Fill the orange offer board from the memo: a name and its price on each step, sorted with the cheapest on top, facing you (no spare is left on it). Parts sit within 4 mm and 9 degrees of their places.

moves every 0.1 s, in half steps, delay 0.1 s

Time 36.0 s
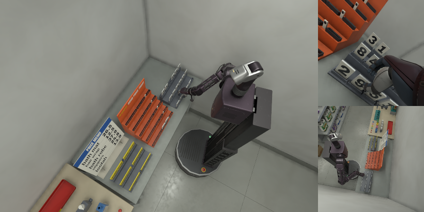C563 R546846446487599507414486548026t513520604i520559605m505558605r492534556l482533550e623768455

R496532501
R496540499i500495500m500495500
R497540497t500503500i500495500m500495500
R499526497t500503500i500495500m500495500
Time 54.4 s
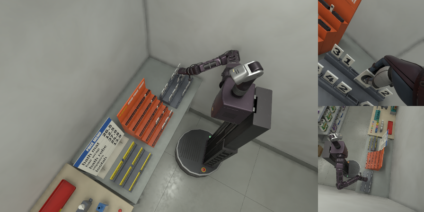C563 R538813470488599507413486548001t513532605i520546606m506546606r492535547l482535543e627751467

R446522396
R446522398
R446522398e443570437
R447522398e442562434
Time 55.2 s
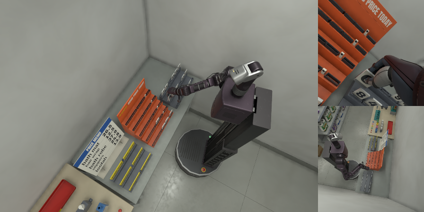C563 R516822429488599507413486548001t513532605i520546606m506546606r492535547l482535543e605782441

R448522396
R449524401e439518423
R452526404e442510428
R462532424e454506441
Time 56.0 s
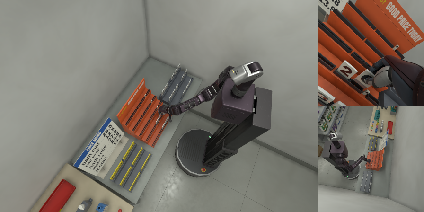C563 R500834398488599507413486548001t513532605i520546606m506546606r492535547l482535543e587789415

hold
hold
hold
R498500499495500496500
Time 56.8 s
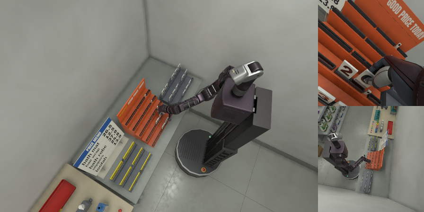C563 R500835398490599503413490548001t513532605i520546606m506546606r492535547l482535543e586788416

R501512498
R501512498
R501512498
R501512498
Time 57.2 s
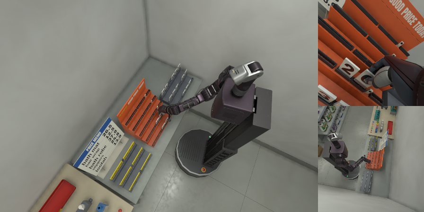C563 R500837398491600503413490548001t513532605i520546606m506546606r492535547l482535543e586788415

R501512498
R501512498
R501512498
R500510500
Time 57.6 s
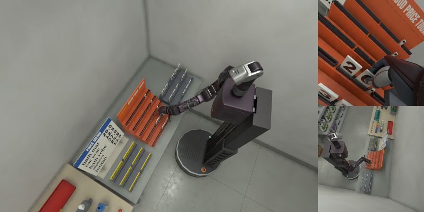C563 R500840398491600503413490548001t513532605i520546606m506546606r492535547l482535543e586789415

hold
Rt502510496m499495497r500501500
hold
hold
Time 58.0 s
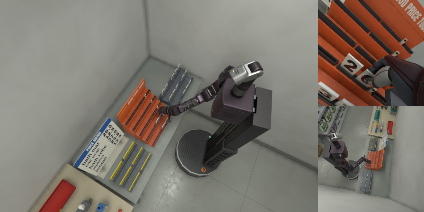C563 R500841398491600503413490548001t513532605i520546606m506546606r492535547l482535543e585789414

Rt501508497m499496498
R499498497t501504499i500498499m500498499
Rt500499500i500501500m500501500
R499494497t500497500i500503500m501503500
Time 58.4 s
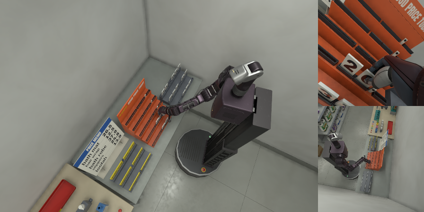C563 R500841398491600503413490548001t513532604i520546606m505546605r492536547l482535543e585789414

R501476498t500496500i500505500m500505500
R503456503t500488500i500512500m500512500r500498502l500499502
R514448521t500490500r500497503l501498503
R527454547t500493500i500507500r500499505l501498504
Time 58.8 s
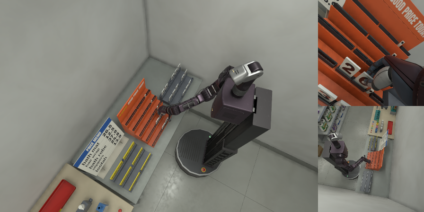C563 R500836399491600503413490548013t513526605i520552606m506552605r492535548l482535543e586789415

R539474574t500498500m500502500r500500504e543492567
R549490592r500500502e554486579
R553498600r500500502l500500501e562480580
R555500601502500501500l500500501e563474576
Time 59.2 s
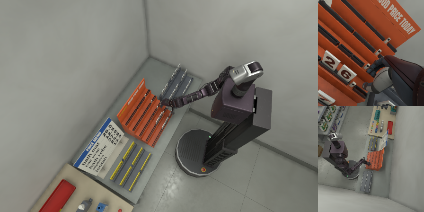C563 R507830412491600503413490548026t513520605i520559606m506559605r492534552l482533547e594787428

R553500600r500500502l500500501
R553500600r500500502l500500501
R552500597502500501500l500500502
R553500600
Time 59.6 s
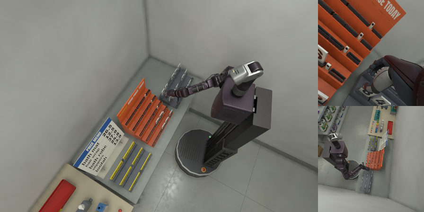C563 R518830434490599504413489548026t513520605i520559606m506559605r492534555l482533548e607781443

R553500600501500503500e553442562
R553500600e547438560
R553500600502500501500e542438552
R554500598e538440544
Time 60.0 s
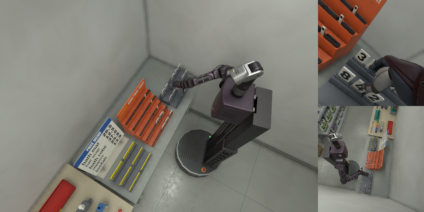C563 R529830455489599504413488548026t513520605i520559606m506559605r492534555l482533550e618769455

R553500600502502501500e533440540
R554500598
R553498600502500501500
R553500600502500501500
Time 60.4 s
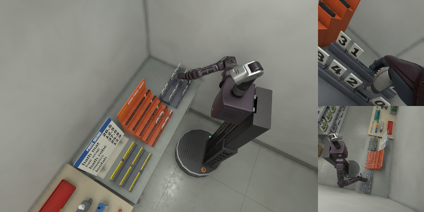C563 R541830476488599505413487548026t513520605i520559606m506559605r492534555l482533550e625757464

R555500601
R553502600502500501500
R552504597
R546508589
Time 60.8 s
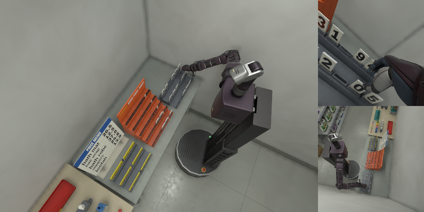C563 R552830496487599506413486548026t513520605i520559606m506559605r492534555l482533550e627748469

R530520556
R513530523
R502524501
hold
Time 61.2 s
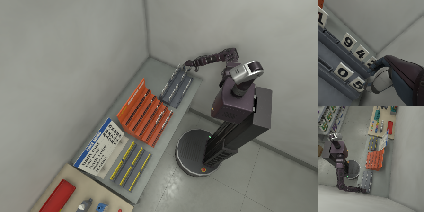C563 R559834510487599506413486548026t513520605i520559606m506559605r492534555l482533550e624747470

hold
R499500497
hold
hold
R501514496t500506500i500493500m500495500
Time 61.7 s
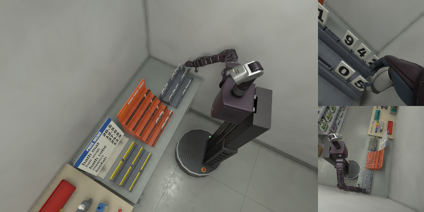C563 R558836509487599506413486548026t513520605i520559606m506559605r492534555l482533550e623748470

R501530496501502498500
R501542498t500506500i500493500m500495500
R500540500t500505500i500493500m500495500
R499526497t500505500i500493500m500495500
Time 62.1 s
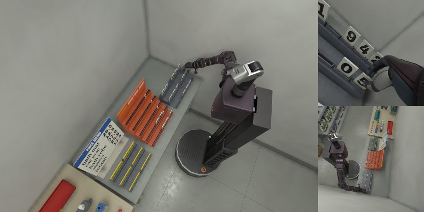C563 R559842510488599507414487548014t513526605i520552606m506553605r492534555l482533550e619755467

Rt500505500i500493500m500495500
Rt500505500i499493499m500494500
R501498498t500505500m500494500
Rt500501500i499497499m500494500
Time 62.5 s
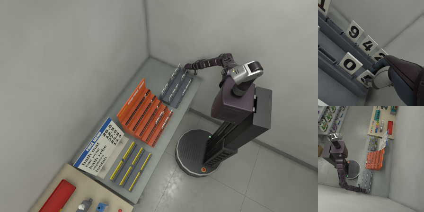C563 R559845509488599507414487548003t513530605i520545606m506547606r492534555l482533550e619756467

Rt500506498i499496499m500499499
Rt501511496i499494498m499498498r500500498l500500498
Rt501513496i498493498l501500498
R499500497t501511496m499497497r500500497
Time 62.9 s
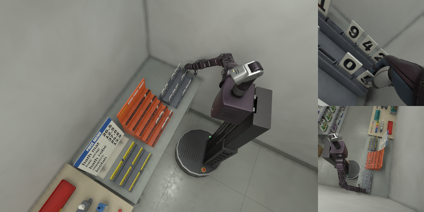C563 R559845509488599507414487548001t513531605i521544606m506545606r492534555l482533550e619756467

R499496497l501501498
R501478498m500496498r500500498
R501452498
R501420498t501510497m500497499r500500498l500500498
